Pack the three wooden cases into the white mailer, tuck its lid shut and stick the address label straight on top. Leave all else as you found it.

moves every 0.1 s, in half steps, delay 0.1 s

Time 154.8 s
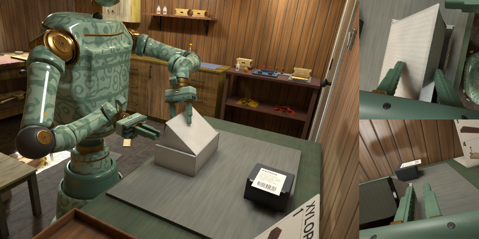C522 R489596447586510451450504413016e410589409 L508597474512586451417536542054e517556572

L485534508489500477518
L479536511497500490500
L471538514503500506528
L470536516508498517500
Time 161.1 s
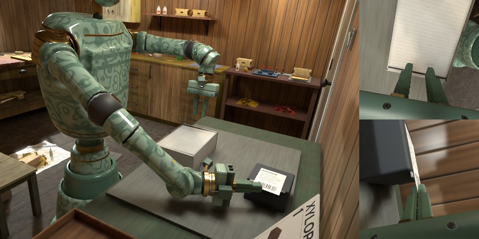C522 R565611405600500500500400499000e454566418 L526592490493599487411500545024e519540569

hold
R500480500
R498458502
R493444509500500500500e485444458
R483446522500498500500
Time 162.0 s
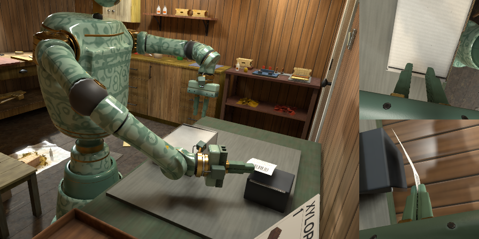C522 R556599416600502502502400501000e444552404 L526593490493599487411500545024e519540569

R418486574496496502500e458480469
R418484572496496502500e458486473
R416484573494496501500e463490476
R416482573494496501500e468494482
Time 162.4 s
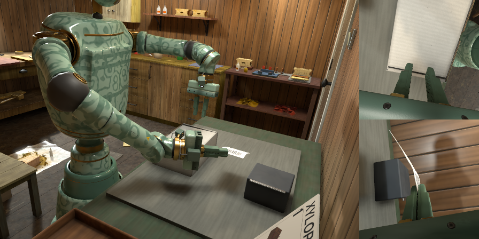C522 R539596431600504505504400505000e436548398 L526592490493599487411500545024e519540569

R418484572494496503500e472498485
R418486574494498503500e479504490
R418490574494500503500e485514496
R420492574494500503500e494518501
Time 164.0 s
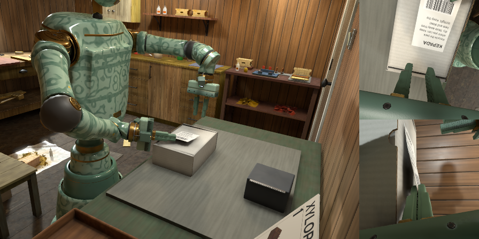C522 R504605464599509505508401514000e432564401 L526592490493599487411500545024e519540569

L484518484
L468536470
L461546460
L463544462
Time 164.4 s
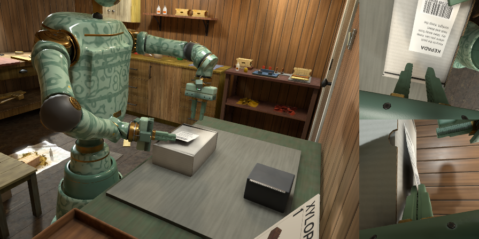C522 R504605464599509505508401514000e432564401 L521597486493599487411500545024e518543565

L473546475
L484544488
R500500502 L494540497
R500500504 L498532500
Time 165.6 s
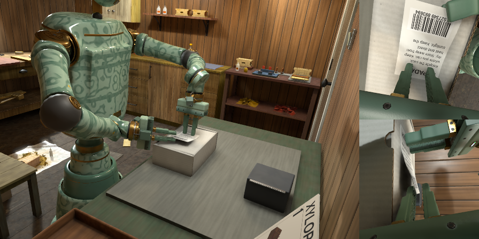C522 R502603462599509505508401515013e428561398 L517609481494599487411500545024e516550561

R433482430500500502527e374478455 L495480491
R433476432500500500500e367470464 L482474464
R440476441e386464478 L471484443
R463486464 L475508457
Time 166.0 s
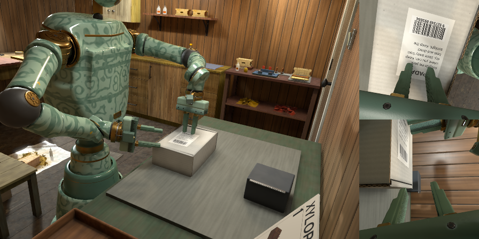C522 R489599449599510505509401514040e403555390 L514606476493599487411500545024e515548554

L492524483
R502498502 L502526502
L502518504
L500512502
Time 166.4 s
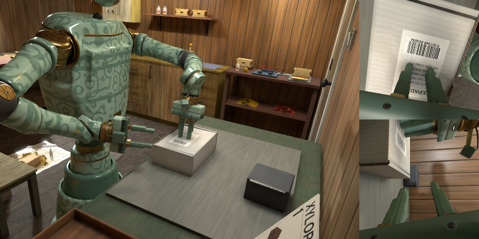C522 R486598446599509505509401514040e400554390 L512609472493599487411500545024e514550552

L500510502
L498496498
L493480491
L480474464
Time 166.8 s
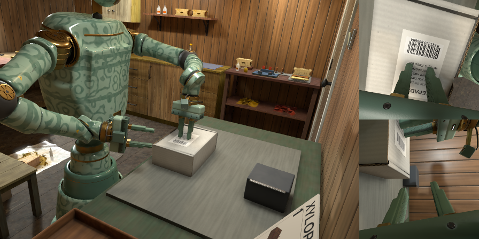C522 R486598446599509505509401514040e400554390 L512608472493599487411500545024e514549551

L471484445
L477508457
L492524483
L498526500
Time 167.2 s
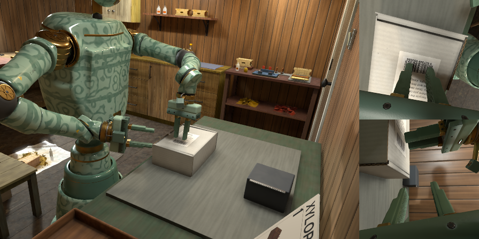C522 R486598445599509505508401514040e400554390 L507607464493599488411499545024e510549543

L500518502
hold
hold
hold
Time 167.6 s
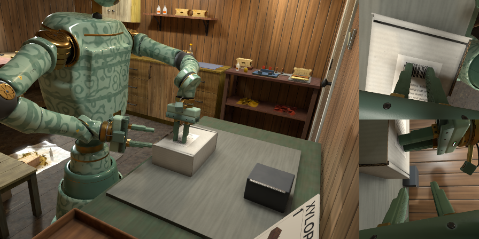C522 R486598446599509505508401514040e400554390 L507609464494599487411500545024e510550543

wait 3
R502500498
R502500496
hold
R502500498
hold
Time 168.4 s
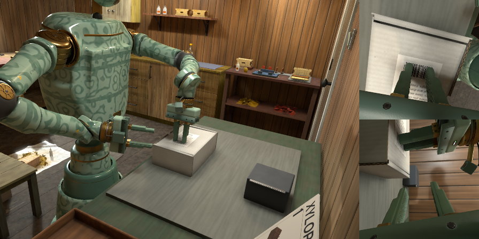C522 R486598445599509505508401514040e400554390 L507609464494599487411500545024e510550543

hold
L503486506
L508460513
L522444536
L536450562
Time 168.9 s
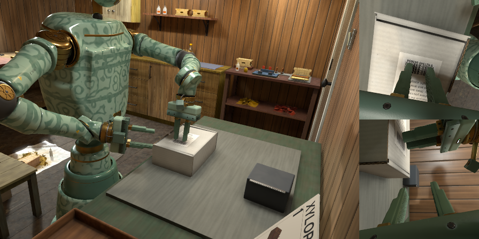C522 R486598445599509505508401514040e400554390 L509604465493599487411500545024e512546547

L548456583
R500500502 L553458588500500502526
L549448585
L541440574
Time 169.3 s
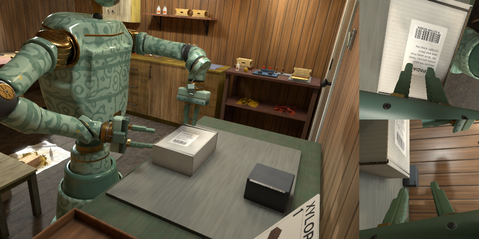C522 R486598445599509505508401514040e400554390 L519595482493599487411500545045e518541564

L524458547
L508484519
hold
hold
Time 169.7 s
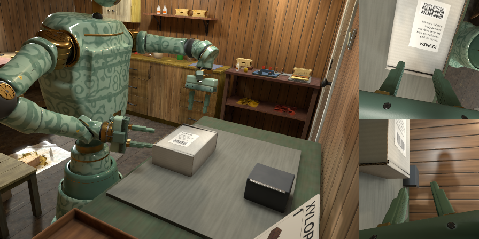C522 R486598445599509505508401514040e400554390 L523588490493599487411499545050e519538569

hold
hold
hold
hold
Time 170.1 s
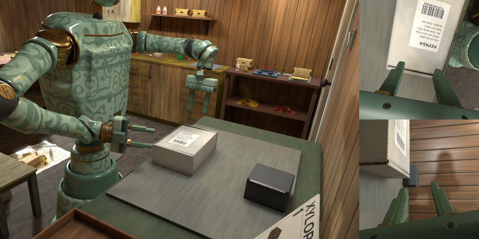C522 R486598445599509505508401514040e400554390 L523588490493599487411499545050e519538569

hold
hold
hold
hold
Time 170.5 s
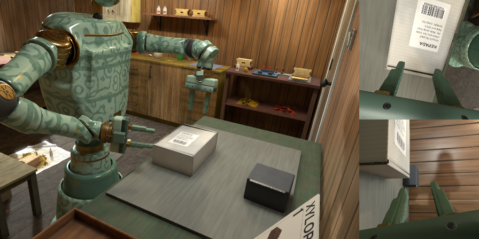C522 R486598445599509505508401514040e400554390 L523588490493599487411499545050e519538569

hold
hold
hold
L500498500
done
